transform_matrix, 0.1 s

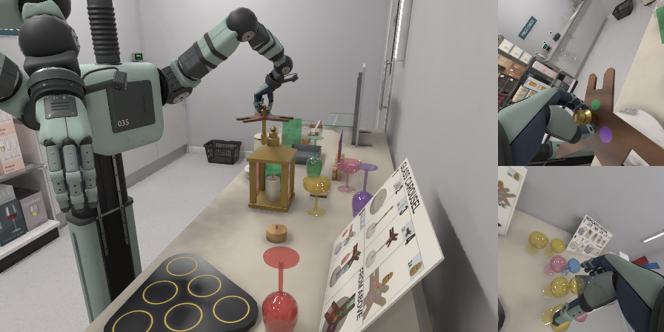R 487 -363 349, 0 0 -100, 87 -50 0, 81, tips 13 -10 103, 18 89 104, 3 90 105, -11 90 102. L 212 565 280, 0 1 -100, 99 -12 0, 23, tips 13 -22 104, 20 -58 105, 5 -58 105, -8 -34 53. Base. Camera 882 -578 513, -52 79 -33, 84 54 -1
right matrix: 0.500 0.866 -0.005 0.487 0.866 -0.500 -0.004 -0.363 -0.006 -0.002 -1.000 0.349; gripper: 0.081; thumb: 0.013 -0.010 0.103; index: 0.018 0.089 0.104; middle: 0.003 0.090 0.105; ring: -0.011 0.090 0.102
left matrix: 0.124 0.992 0.005 0.212 0.992 -0.124 0.007 0.565 0.007 0.004 -1.000 0.280; gripper: 0.023; thumb: 0.013 -0.022 0.104; index: 0.020 -0.058 0.105; middle: 0.005 -0.058 0.105; ring: -0.008 -0.034 0.053
base: 0.000 0.000 0.000

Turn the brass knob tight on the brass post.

right matrix: 0.500 0.866 -0.005 0.487 0.866 -0.500 -0.003 -0.364 -0.005 -0.003 -1.000 0.349
left matrix: 0.377 0.926 0.005 0.211 0.926 -0.377 0.005 0.565 0.006 0.003 -1.000 0.282; gripper: 0.008; thumb: 0.014 -0.033 0.101; index: 0.019 -0.050 0.103; middle: 0.005 -0.051 0.103; ring: -0.008 -0.034 0.052
